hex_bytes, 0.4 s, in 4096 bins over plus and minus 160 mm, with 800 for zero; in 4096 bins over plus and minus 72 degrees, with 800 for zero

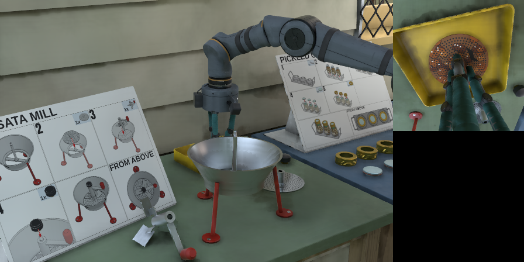R 61 591 1464, 0 100 0, 37 0 93, 28. Base. Camera 616, 0 34 94, 100 0 0

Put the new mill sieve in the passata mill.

7FA8017C0800800800BEB800800800
